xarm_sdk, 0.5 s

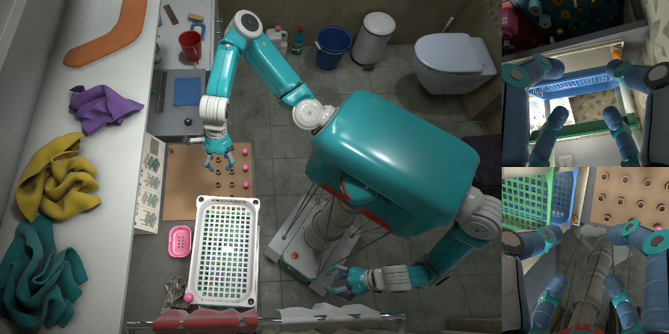R 297 -423 403, 21 14 -97, -98 3 -21, 54, tips 0 -34 123, 33 0 123, 0 34 123, -33 0 123. L 353 80 200, 37 -53 -76, 46 82 -34, 50, tips 0 32 123, 32 0 123, 0 -32 123, -32 0 123. Base. Camera 601 -95 1316, -35 -24 -91, -59 81 1
right.set_servo_cartesian([296.8, -423.3, 402.7, -168.0, 8.5, -90.1])
right.set_gripper_position(364)
right.move_thumb(0.0, -33.7, 123.1)
right.move_index(33.3, 0.0, 123.0)
right.move_middle(0.0, 33.7, 123.1)
right.move_ring(-33.4, 0.0, 123.1)
left.set_servo_cartesian([353.0, 79.6, 200.0, -155.9, 33.3, 164.4])
left.set_gripper_position(338)
left.move_thumb(0.0, 31.9, 123.3)
left.move_index(31.9, 0.0, 123.4)
left.move_middle(0.0, -31.6, 123.0)
left.move_ring(-32.0, 0.0, 123.2)
base.move(0.0, 0.0, 0.0)

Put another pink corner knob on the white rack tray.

right.set_servo_cartesian([273.6, -438.5, 282.2, -169.8, 8.2, -87.9])
right.move_thumb(0.0, -33.5, 123.2)
right.move_index(33.4, 0.0, 122.9)
right.move_middle(0.0, 32.9, 122.9)
right.move_ring(-33.6, 0.0, 123.0)
left.set_servo_cartesian([353.6, 79.4, 199.5, -155.9, 33.3, 164.4])
left.set_gripper_position(340)
left.move_thumb(0.0, 31.7, 123.2)
left.move_index(32.1, 0.0, 123.5)
left.move_middle(0.0, -32.4, 122.9)
left.move_ring(-31.5, 0.0, 123.2)
base.move(0.1, -0.2, 0.0)
